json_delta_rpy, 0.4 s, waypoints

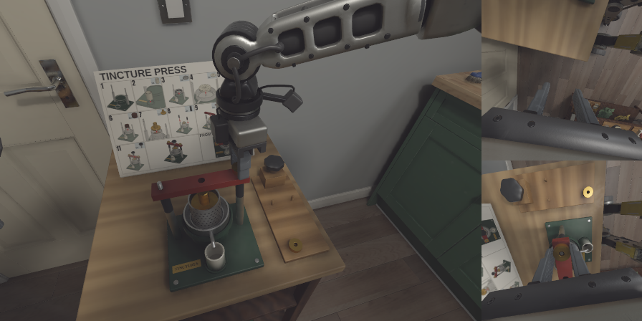R 430 -102 1006, 0 0 -100, -99 -10 0, 29. L 369 284 1017, 0 0 -100, -100 0 0, 44. Base. Camera 120 -21 1317, 71 -19 -68, -26 -97 0

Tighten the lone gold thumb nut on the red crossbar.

{"right": {"position": {"x": -0.1, "y": -0.5, "z": 0.1}, "rotation": {"roll": -0.4, "pitch": 0.0, "yaw": -12.2}, "grip": 0.37}, "left": {"position": {"x": 0.0, "y": -0.3, "z": 0.0}, "rotation": {"roll": 0.1, "pitch": 0.0, "yaw": 0.0}}, "base": {"forward": -0.6, "left": 0.0, "turn_left": 0.0}}
